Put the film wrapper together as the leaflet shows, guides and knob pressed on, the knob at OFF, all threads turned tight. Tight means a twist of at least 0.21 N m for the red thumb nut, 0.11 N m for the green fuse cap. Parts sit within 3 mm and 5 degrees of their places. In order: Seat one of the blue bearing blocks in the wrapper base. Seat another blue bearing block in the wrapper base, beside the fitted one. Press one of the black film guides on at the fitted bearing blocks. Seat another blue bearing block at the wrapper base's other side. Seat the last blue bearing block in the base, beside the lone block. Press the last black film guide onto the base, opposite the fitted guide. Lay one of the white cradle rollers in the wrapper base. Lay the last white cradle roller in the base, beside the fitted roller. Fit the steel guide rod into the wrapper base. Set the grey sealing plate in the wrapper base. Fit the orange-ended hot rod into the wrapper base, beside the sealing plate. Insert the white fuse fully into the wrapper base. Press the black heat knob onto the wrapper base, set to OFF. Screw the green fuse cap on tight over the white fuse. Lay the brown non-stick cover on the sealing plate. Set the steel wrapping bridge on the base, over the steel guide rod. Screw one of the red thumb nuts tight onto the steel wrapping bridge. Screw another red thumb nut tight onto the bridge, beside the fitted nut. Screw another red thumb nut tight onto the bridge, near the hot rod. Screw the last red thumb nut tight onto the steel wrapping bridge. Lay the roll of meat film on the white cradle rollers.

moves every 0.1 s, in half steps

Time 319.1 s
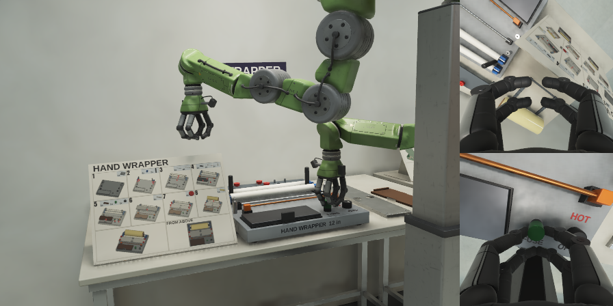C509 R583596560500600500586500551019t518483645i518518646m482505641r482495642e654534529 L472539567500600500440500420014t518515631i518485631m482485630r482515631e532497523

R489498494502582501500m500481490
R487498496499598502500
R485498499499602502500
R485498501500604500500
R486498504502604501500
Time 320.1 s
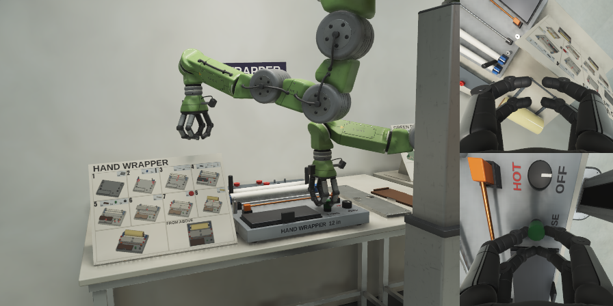C509 R577596562501600500530500405019t518483645i518518646m482505642r482495642e647539532 L472538567500600500440500420014t518515631i518485631m482485630r482515631e532497523

R499498515502604501500
R502500513500604500500
R506498515500604500500
R506498513500592500500
R506498508502572501500
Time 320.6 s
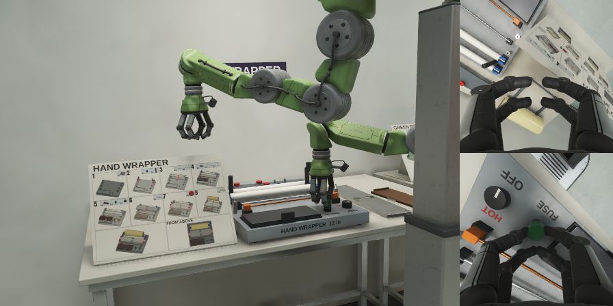C509 R577596566501600499442500418019t517483645i518517646m482505642r482495642e646541534 L472538567500600500440500420014t518515631i518485631m482485630r482515631e532497523

R505500504502548501500
R504500501
R505500497500508500500
hold
hold
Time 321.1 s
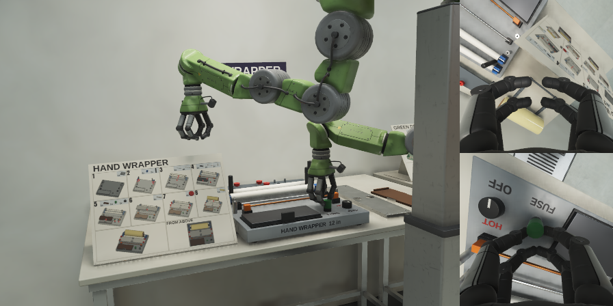C509 R577596568501600500426501433018t517482646i518516646m482505642r482495642e646542534 L472539567500600500440500420014t518515631i518485631m482485630r482515631e532497523

Rt501512496i499483494m500490495r500510495
Rt501500500i500499500m500499500r500501500
Rt500499500i500501500m500501500r500499500
Rt500499500i500501500m500501500r500499500
Rt500499499i500502499m500502499r500498499
Rt500498500i500502500m500502500r500498500
Rt501492500i500508500m500514502r500486502
